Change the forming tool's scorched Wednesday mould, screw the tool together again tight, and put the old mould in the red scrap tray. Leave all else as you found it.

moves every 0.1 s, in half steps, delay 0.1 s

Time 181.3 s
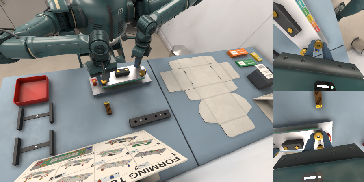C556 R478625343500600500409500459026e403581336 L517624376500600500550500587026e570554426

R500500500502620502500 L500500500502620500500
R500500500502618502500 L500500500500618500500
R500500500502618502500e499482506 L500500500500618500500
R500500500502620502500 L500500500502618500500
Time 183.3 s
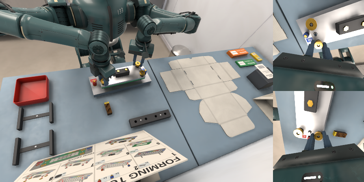C556 R477625342500600500567500425026e402561344 L517624376500600500402500520026e578583417

L500500498500518500500
hold
hold
R502500500500494500510 L500500498500494500510
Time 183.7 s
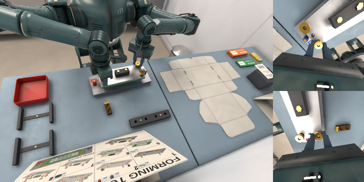C556 R477625342500600500548500412026e402559345 L517624376500600500409500542026e578584417

R502500500500484500500 L500500498500484500500
R500500500500452500500 L500500500500454500500
R498500502500420500500 L500500500500420500500e499478506
R498500500500398500500 L500500500500398498500
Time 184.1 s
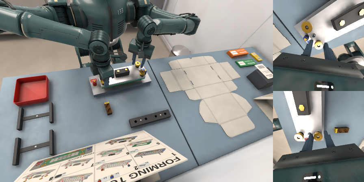C556 R478625342501600500562500422036e402561344 L517624376500600500404500526036e578583417

R498500500498386498500 L500500500500386500500
R500500500498382498500e499520490 L500500502500382500500
R500500500498380498500 L500500502500380500500
R500500500498382498500 L500500500500382500500
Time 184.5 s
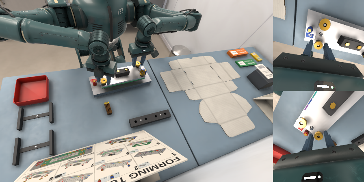C556 R477625343500600500600500491036e402566341 L517624376500600500415500448036e578579418

R500502498498380498500 L500500500500380500500e497474508
R500500498498380498500 L500498500500380500500
R500500500498380498500e499516494 L500500500500380500500
R500500500498382498500 L500502500500382500500
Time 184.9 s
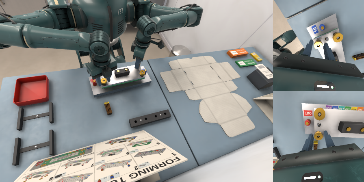C556 R477625343500600500569500572036e402571339 L517624376500600500486500401036e577573420

R500500500498382498500 L500500500498380498500e493472509
R500500500498382498500 L498500500500380500500
R500500500498380498500e500512496 L498500500500382500500
R500500500500380498500 L500500500500380500500e491470511
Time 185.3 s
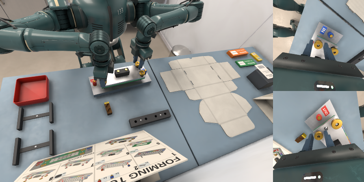C556 R478625343500600500489500599036e402574338 L517624376500600500568500427036e576568421

R498500500498380498500 L500500500500380498500
R500502500498380498500 L500500500500382498500
R500502500498380498500 L500500500498380500500
R500500500498382500500e504512496 L500498500498382500500e487466514
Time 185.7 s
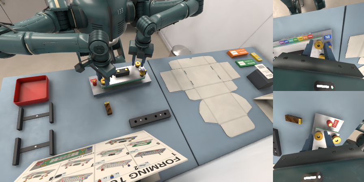C556 R477625343500600500415501553036e402578337 L517624376500600501600500507036e574562423

R500500500498380498500 L500498500500380500500
R500500500498380498500 L500500500500380500500
R500500500498384500500e506510497 L500502500500384500500
R500500500498394500500 L500500502500394500500e479466512
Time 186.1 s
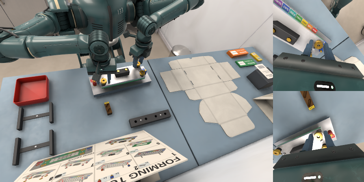C556 R477625343500600500405500469036e402582336 L517624376499600500558500582036e571556426

R500500500500414498479 L500498500500414498479
R500500500500454498500 L500498500500454498500
R500500500500498500500 L500500500500498500500
R500500500500544502500 L500500500500544502500
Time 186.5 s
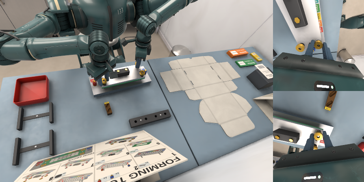C556 R478625343501600500440501420027e403583335 L517624376500600500501500600027e567550428

R500500500500580502500 L500500500500580500500
R500500500502604502500 L500500500500604500500
R500500500502614502500e496482504 L500500500500614500500
R500500500502616502500 L500500500502618502500
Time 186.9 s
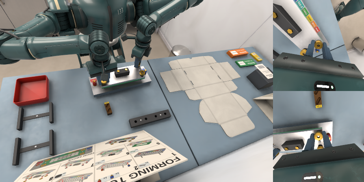C556 R478625343500600500408500460026e403582336 L517624376500600500551500586026e570555426

R500500500502618502500 L500500500502618502500e513530490
R500500500502620502500 L500500500500620500500
R500500500502620504500e503478506 L500500500500620500500
R500500500502620504500 L500500500500618500500
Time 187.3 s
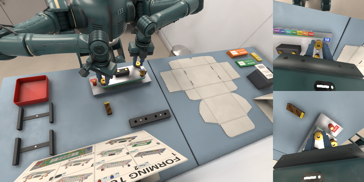C556 R478625343501600499411501546026e402579337 L517624376500600500599500516026e574562424

R500500500502620502500 L500500498500618502500
R500500500504618502500 L500500498500620502500e507526491
R500500500504618502500 L500500498500620502500
R500500500504620502500e499482506 L500500500502618500500
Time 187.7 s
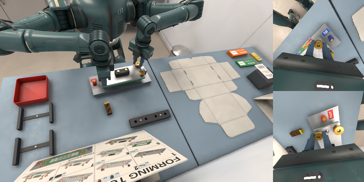C556 R477626343500600499479501598026e402575338 L517624376500600500575500433026e576568422

R500500500504620502500 L500500500502620500500
R500500500504620502500 L500500500502620502500
R500500500504620502500e499478508 L500500500502620502500e503522494
R500500500504618500500 L500500500502620500500
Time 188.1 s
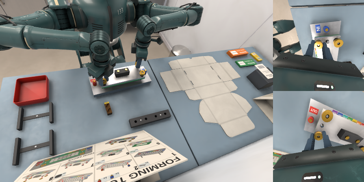C556 R477626343499600499563501578026e402571339 L517624376501600500496500400026e577574420

R500500500502618500500 L500500500502622500500
R500500500502620500500 L498500500500624500500
R500500500504620502500e501476512 L500500500500622500500e501518494
R502500500504620502500 L500502500500622500500
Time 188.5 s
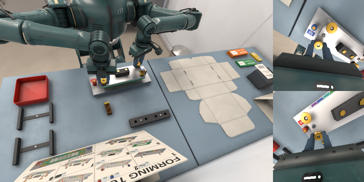C556 R477626343500600500600500501026e402566341 L517624376500600500421500439028e578579418

R502500500502622502500 L500502500500622500500
R502500500500610502500 L500502500500610500500
R500500500502588502500 L500502500502588500500e500508496
R500500498502556500500 L500502500502552500500
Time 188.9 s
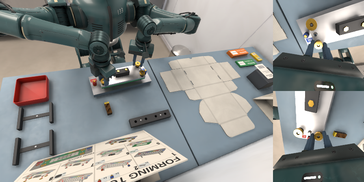C556 R477626343500600500568500427027e402562343 L517624376500600499402500519027e578583417

R500500500500522500500 L500500500500522500500
hold
hold
R502500500500500500510 L502500500500504500510
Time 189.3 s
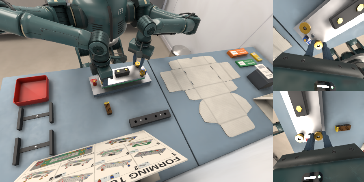C556 R477626342500600500549500413027e402560344 L517624376500600500408500540027e578583417

hold
hold
hold
hold
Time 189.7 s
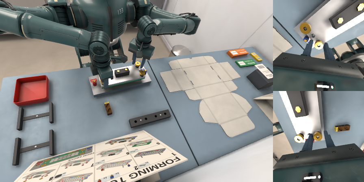C556 R478626342500600500549500413036e402560344 L517624376500600500409500542037e578583417

R498498504 L500494500
R498496502 L500486500500496500503
R498492502 L500472502500478500500
R498486500 L504460504500458500505
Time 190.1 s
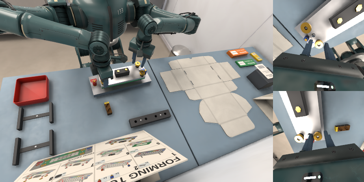C556 R478625342500600500549500413036e402560344 L518622376500600500408500539040e578583417

R502484496 L517452510500436498500
R503486490500496500500 L530452519500422498505
R504486483500478500500 L543460525500416500500
R507486475498456500503 L552468530500414500505e527476557
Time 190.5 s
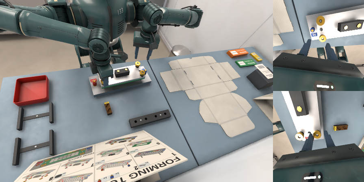C556 R478622341500600500552500414037e402560345 L522612379500600500400500490050e579577421

R508492469498434498500 L549476527500416500500e523478556
R508496467498420498506 L539482522500418500505e518482548
R510498463500412498500 L526488515500428500500
R512500462498410500507 L515492508500444500500
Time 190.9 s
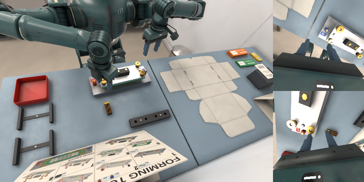C556 R480620334500600500587500450045e404563343 L531608384500600500424500434060e584572433

R512502462498410498500e515516490 L507496505500470500500
R510504463498412498506
R510510463498412498500 L500500500
R510516467498410498507
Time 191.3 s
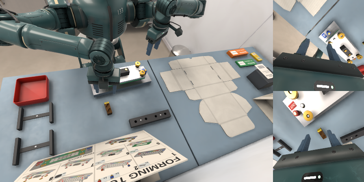C556 R482621326500600501599500514058e407567340 L533607385500600499438500421060e585571435

R509520471498410498500
R505524475498412498506
R506526479498412498500
R504526483498412498506e507518493
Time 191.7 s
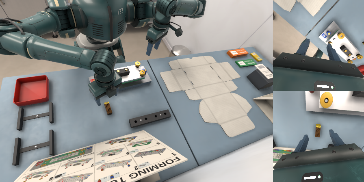C556 R484626320500600501569500572071e410573337 L533607385500600499438500422060e585571435

R503522488498410498500e504514496
R503518492498410498505e502514496
R501516494498412498500
R502512496498414498500
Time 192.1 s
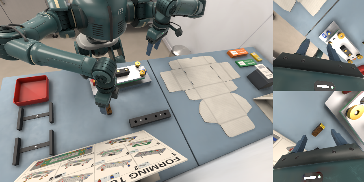C556 R485630318500600500510500600082e411577336 L533607385500600499438500422060e585571435

R500508498498426500500
R500506498498442500500
R502502498500468500500
hold
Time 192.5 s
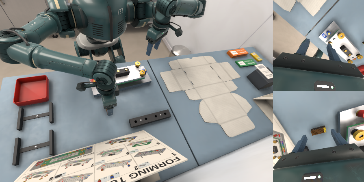C556 R485632317499600499461500592082e411580335 L533607385500600500438500422060e585571435

R500500500
hold
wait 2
R500512500500500498496
R500526500500500498491
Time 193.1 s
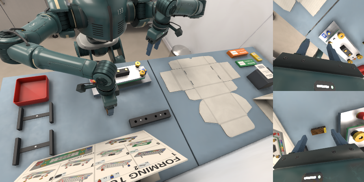C556 R485632317499600500460500592082e412580335 L533607385500600500438500422060e585571435

R500538500
R500540500
R500534502
R500524500
